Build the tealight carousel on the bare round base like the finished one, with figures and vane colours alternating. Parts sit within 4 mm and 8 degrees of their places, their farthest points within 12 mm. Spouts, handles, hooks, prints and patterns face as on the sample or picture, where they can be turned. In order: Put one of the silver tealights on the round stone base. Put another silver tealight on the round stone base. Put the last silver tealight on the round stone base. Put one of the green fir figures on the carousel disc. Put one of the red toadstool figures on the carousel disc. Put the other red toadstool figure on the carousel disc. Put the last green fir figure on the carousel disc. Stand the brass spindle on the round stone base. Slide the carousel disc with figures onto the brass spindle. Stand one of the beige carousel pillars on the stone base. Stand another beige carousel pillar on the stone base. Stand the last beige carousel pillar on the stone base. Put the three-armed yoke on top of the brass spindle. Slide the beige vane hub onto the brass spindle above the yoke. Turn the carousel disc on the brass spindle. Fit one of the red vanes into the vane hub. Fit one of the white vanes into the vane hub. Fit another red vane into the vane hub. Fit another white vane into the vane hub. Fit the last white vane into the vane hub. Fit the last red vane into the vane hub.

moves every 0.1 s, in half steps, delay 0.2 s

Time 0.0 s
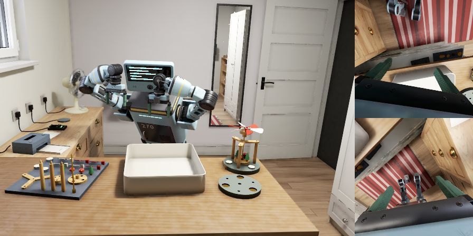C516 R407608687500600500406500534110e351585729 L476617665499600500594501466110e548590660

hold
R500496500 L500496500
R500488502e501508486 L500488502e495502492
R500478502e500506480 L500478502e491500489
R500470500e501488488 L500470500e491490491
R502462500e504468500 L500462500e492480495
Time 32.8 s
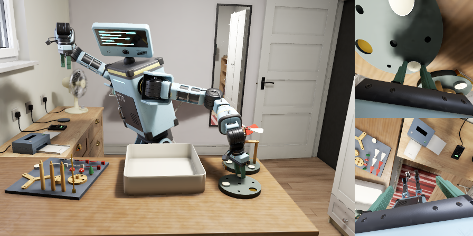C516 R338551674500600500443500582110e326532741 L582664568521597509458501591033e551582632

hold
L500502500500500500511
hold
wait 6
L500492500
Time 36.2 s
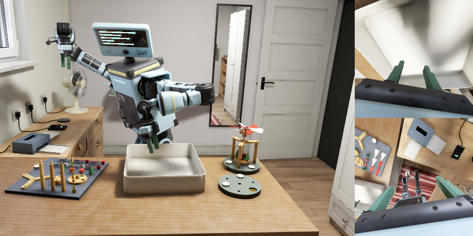C516 R338551674500600500443500582110e326532741 L473636572524597490536501593050e536569597

L372510504500526500500
L372510506500526500500
L372510506500528500500
L372508506500528500500e370514456
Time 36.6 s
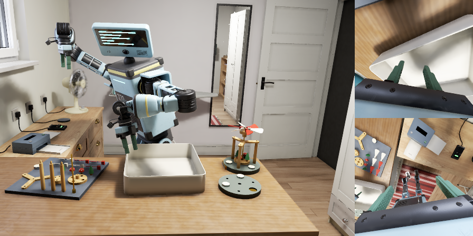C516 R338551674500600500443500582110e326532741 L445638573522596485554501584050e512574576

L372508506500526500500
L370508504500526500500
L370510506500528500500
L372510506498528502500
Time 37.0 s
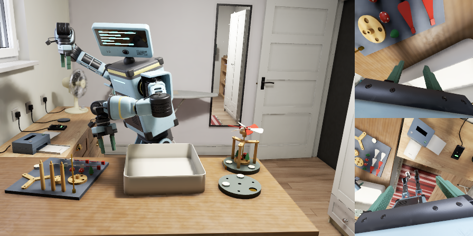C516 R338551674500600500443500582110e326532741 L417640575519596481569500572050e484578566

L372510506498528502500e385506513
L372510506500526500500e386502521
L370508505500526500500
L370512504498528500500
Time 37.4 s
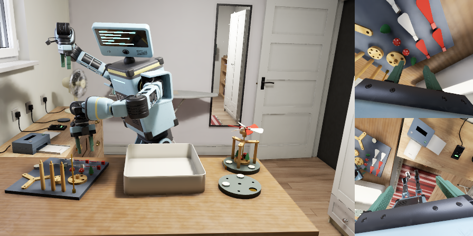C516 R338551674500600500443500582110e326532741 L389641576515596477583501556050e457581567

L372508504498528502500
L372508506498528502500
L372510504498528502500e396500564
L380516503498526500500
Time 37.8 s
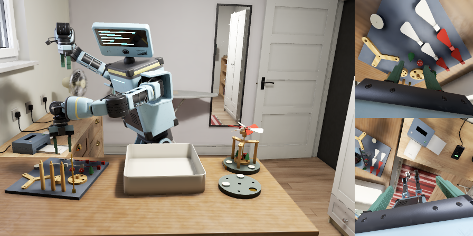C516 R337551674500600500443500582110e326532741 L360643578510596474592501539050e432582575

L394522502498522500500
L414532502500518502500
L444540500500514502500
L472544499
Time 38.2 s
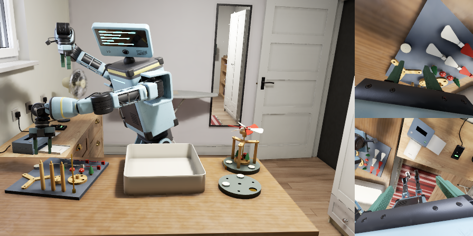C516 R337551674500600500443500582110e326532741 L335647579506596472598500522050e411584591

L489528495
hold
L500500498
hold
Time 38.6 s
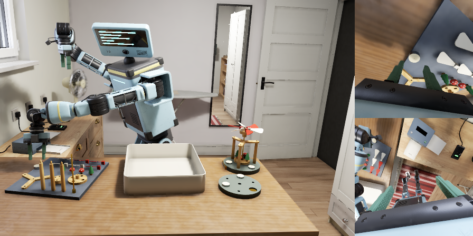C516 R338551674500600500443500582110e326532741 L330654579504596472598501518050e403588601

hold
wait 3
L498520500500502500500
L498538500
L498544500
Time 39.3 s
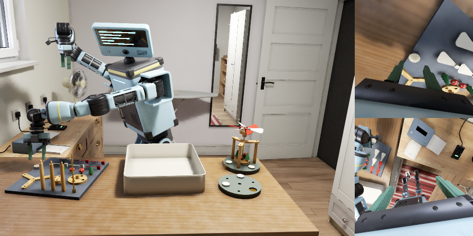C516 R338551674500600500443500582110e326532741 L330654579504596472598501518050e403588601

L498536498498500500500
L500522500
hold
hold
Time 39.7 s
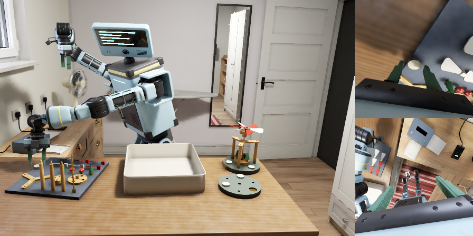C516 R337551674500600500443500582110e326532741 L329662579504596471599501517050e401593605

hold
L500500500500500500480
hold
hold
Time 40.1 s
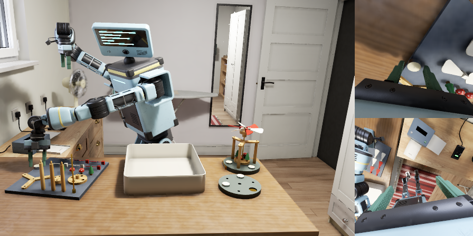C516 R338551674500600500443500582110e326532741 L329663579504596471599501517050e402593606

hold
hold
L500500500500500500496
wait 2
L500476500
L502448500
L516420496e526450447
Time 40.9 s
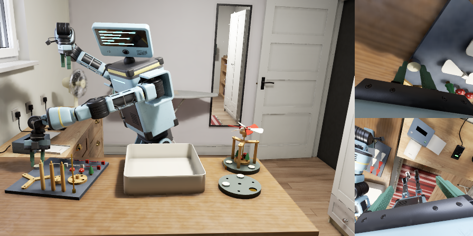C516 R338551674500600500443500582110e326532741 L329663579504596471599501517033e402593605

L536408494500498500500
L561418489502496500500
L579438487502494500500
L597456483500494498500
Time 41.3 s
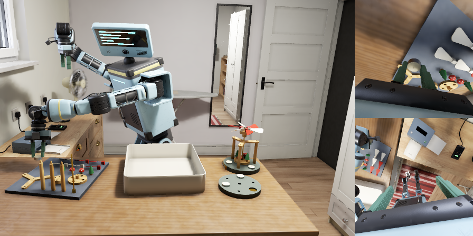C516 R337551675500600500443500582110e325532741 L333648578503595470599502517033e407584595

L613470481500494498500
L623484480502492498500e607486434
L627494480502492498500e609488446
L627498480502492500500e614494455
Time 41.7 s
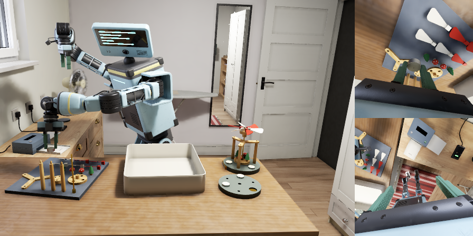C516 R337551674500600500443500582110e326532741 L353637575504595470598502520033e426579578

L627500480502492500500e619496463
L627502482500492498500e618496473
L627500482500492498500
L627496480500492498500
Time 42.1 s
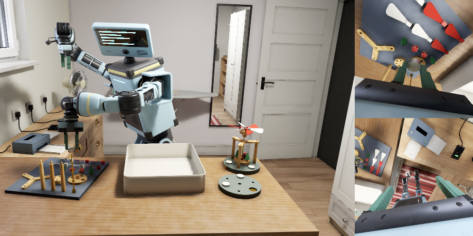C516 R338551674500600500443500582110e325532741 L380636571506596471597502526033e451577567

L627500480502492498500
L625498480502492500500
L625498480500492500500
L625498480500492498500
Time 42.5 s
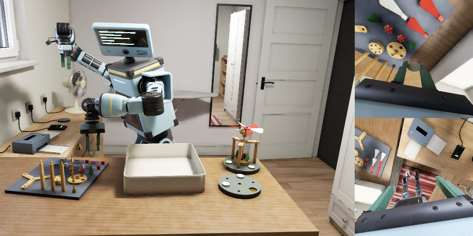C516 R338551674500600500443500582110e326532741 L407636567508595471595502531033e478576566

L625498480500492498500
L625498480500492500500
L625498482500494500500
L623498482500494498500e609490578
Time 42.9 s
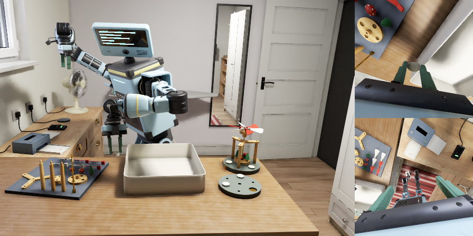C516 R338551674500600500443500582110e326532741 L434636562509595472593502537033e506574573

L623498480500492498500
L623498480500492500500
L625498482500492500500
L625496480500492500500e563490596
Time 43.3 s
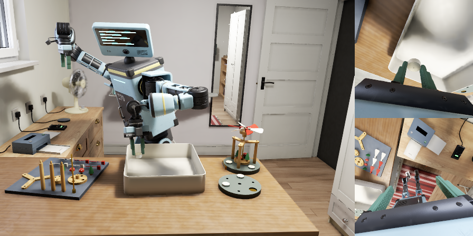C516 R338551674500600500443500582110e326532741 L461635558511595472591502541033e530572590

L625498480500492498500e552494591
L623498480500494498500e542494586
L625496480500494500500e533492579
L625498482500492500500e524494570
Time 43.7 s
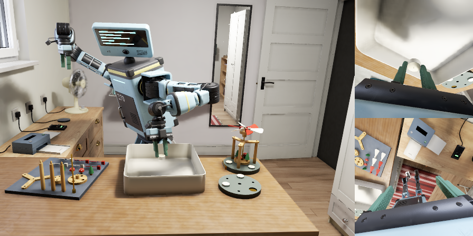C516 R338551674500600500443500582110e325532741 L488635554512595473588502547033e545569611

L623498480500492500500e519494558
L623498480500492498500e511498547
L623496480500492498500e508500537
L623498482500494500500e505502528
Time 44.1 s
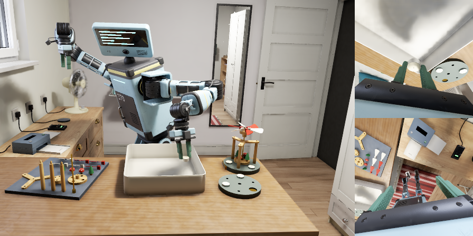C516 R338551675500600500443500582110e325532741 L516635550513596474586502551033e551568627

L623496480500494500500e504504518
L625498480500492498500e503506506
L625498480500492498500e500508498
L623502482500494498500e499512488
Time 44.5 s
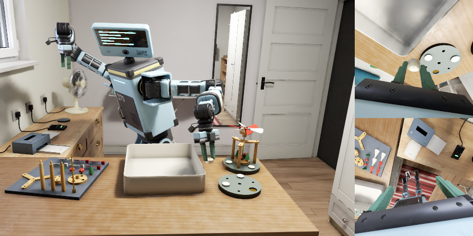C516 R338551675500600500443500582110e326532741 L543634545514596475583502556033e552569633

L621510481500494500500e495520476
L615528481500492500500
L607552482500494498500
L583574485500496498500
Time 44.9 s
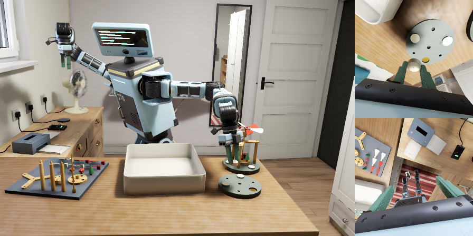C516 R338551675500600500443500582110e326532741 L570635541516596475580502560033e552572631

L553592490
L525588493500498498500
L508566495
L498538498
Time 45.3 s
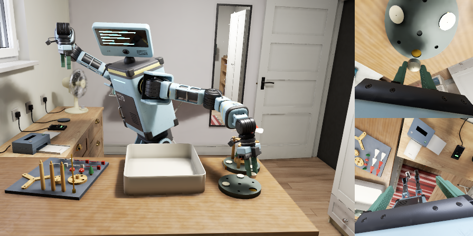C516 R338551674500600500443500582110e326532741 L588650539517596476578502563033e548581621

hold
hold
L500500500
hold
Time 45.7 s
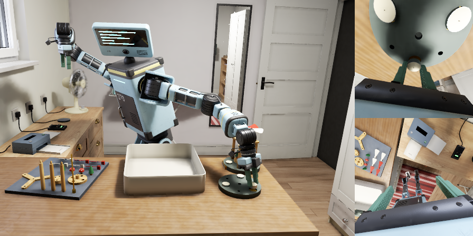C516 R338551674500600500443500582110e326532741 L589660538518595476577502563033e546587618

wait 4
L500502500
L500506500
L502508500
L502510500
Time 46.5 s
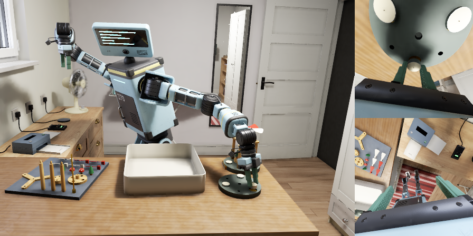C516 R338551674500600500443500582110e326532741 L589660538518595476577502563033e546587618

L500510500
L500510500
L500510502
L500512500
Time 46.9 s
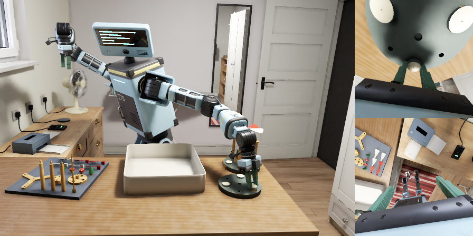C516 R338551674500600500443500582110e326532741 L589662538518595476577502563033e546588617

L500512500
hold
hold
L500502500500500502511
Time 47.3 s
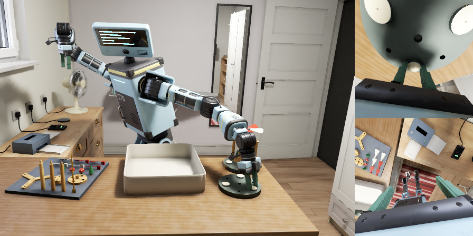C516 R338551674500600500443500582110e326532741 L589664538518595476577502563034e545590617

hold
L500500500500500500500
hold
L500496502
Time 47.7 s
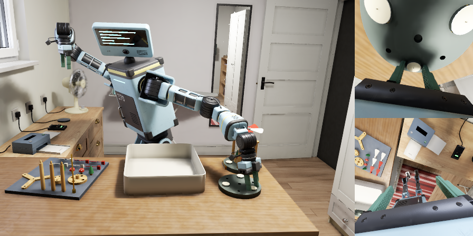C516 R338551674500600500443500582110e326532741 L589665538517596476577502563045e545590616

L500486500
L496472496
L480458482
L462446468
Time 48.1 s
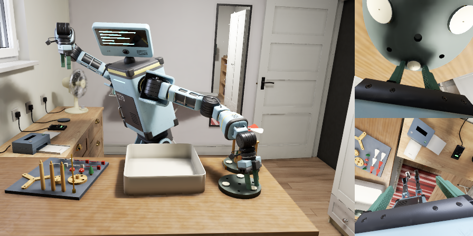C516 R338551674500600500443500582110e326532741 L589662538517596476577502563045e546589617

L435434461
L413430463502498502500
L395440476504496502500
L384452489504496504493
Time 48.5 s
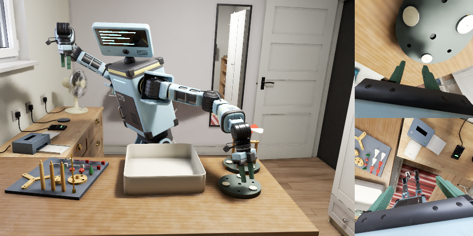C516 R338551674500600500443500582110e326532741 L579650531517596476577502563045e547582617

L379464501504496504500
L376472510505494506500e500484504
L377478516505494506500e500492500
L375480518505494506500e497492492
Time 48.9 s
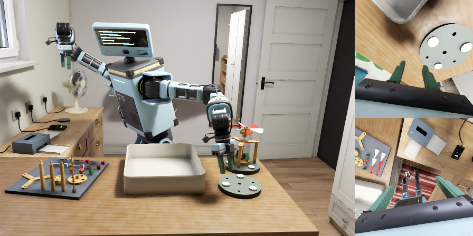C516 R338551674500600500443500582110e326532741 L553639530516597480575501566045e547573617

L373482518505494506500e492492481
L375486520507494505500e487496473
L373486520505494506500e484498468
L374488522505494506500e479500460
